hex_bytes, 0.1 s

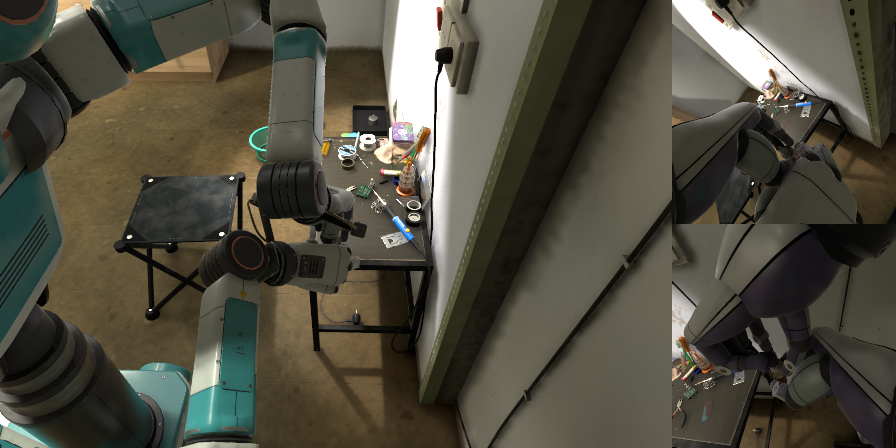R -3 576 493, 15 68 72, 98 1 -22, 14, tips 15 33 122, 24 62 123, 6 62 122, -8 29 66, -17 31 59. L -1 549 496, -1 100 0, -39 0 -92, 15, tips 15 -32 122, 24 -61 122, 6 -62 123, -9 -31 78, -19 -32 70. Camera 1223, 0 72 70, 100 0 0

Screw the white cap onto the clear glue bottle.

800800800800800800FEA7F87F280C80881780B800800800800800800800800800800800800800800800FFF7FF7EB7FD7F480A80180080080080080D7E680D80D7DA
